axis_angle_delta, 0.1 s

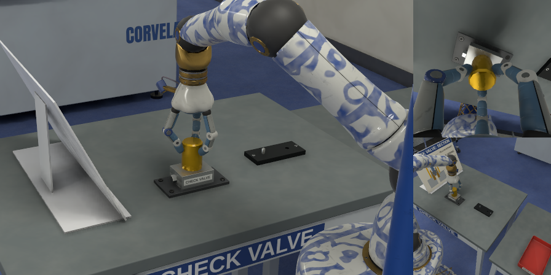R 560 162 94, 0 -1 -100, -15 -99 1, 38, tips 0 -27 146, 24 14 146, -23 14 146. Base. Camera -631 808 738, 79 -45 -42, -49 -87 3

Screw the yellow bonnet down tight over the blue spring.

position: 0.0 -0.1 0.3; rotation: -0.01 -0.02 -1.00 25.5; gripper: 2.3; thumb: 0.0 2.2 -1.0; index: -2.8 -1.5 -1.6; middle: 2.8 -1.7 -1.7
base: 0.0 0.0 0.0
